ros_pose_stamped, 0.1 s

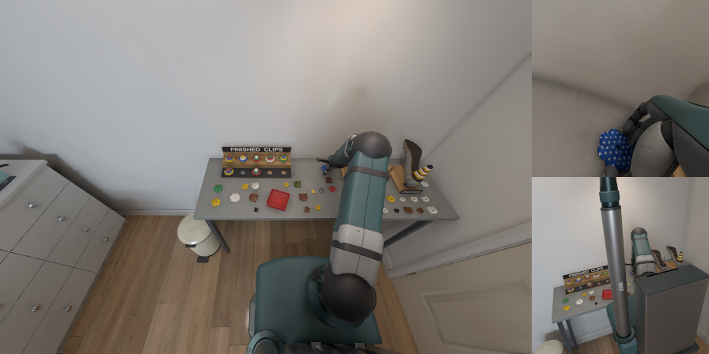R 700 -173 0, 7 13 -99, 88 -47 0, 34, tips 15 13 110, 16 80 111, 6 44 74. Base. Camera 15 174 802, 61 1 -79, 1 -100 0
pose: {position: {x: 0.7004, y: -0.1726, z: 0.0001}, orientation: {x: -0.855, y: -0.513, z: -0.063, w: 0.037}}
gripper: {position: 0.0336}
thumb: {thumb_x: 0.0151, thumb_y: 0.0134, thumb_z: 0.1095}
index: {index_x: 0.0157, index_y: 0.0803, index_z: 0.1106}
middle: {middle_x: 0.0064, middle_y: 0.0438, middle_z: 0.0742}
base: {forward: 0.0000, left: 0.0000, turn_left: 0.000}

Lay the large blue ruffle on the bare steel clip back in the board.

pose: {position: {x: 0.7005, y: -0.1726, z: -0.0039}, orientation: {x: -0.855, y: -0.513, z: -0.064, w: 0.037}}
gripper: {position: 0.0263}
thumb: {thumb_x: 0.0160, thumb_y: 0.0184, thumb_z: 0.1066}
index: {index_x: 0.0157, index_y: 0.0754, index_z: 0.1077}
middle: {middle_x: 0.0063, middle_y: 0.0431, middle_z: 0.0737}
base: {forward: -0.0001, left: 0.0000, turn_left: 0.000}
